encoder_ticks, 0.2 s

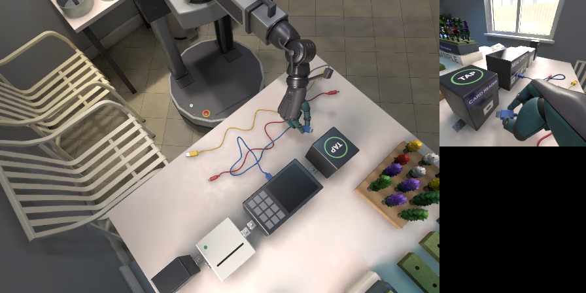R joints -7 91 58 -36 -56 101, 736 3 67, 52 18 -83, 33 -94 0, 0, tips 17 33 122, 19 60 122, 7 32 70, -8 29 64, -17 31 57. Torso joints 570. Base. Camera 953 -325 906, -34 8 -94, 49 87 -10
1967,3078,58,1634,1406,3192,0,17,33,122,19,60,122,7,32,70,-8,29,64,-17,31,57,570,0,0,2048

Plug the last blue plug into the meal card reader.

1945,3069,73,1583,1348,3289,0,19,47,118,18,47,119,7,32,70,-8,29,63,-16,31,57,570,0,0,2048
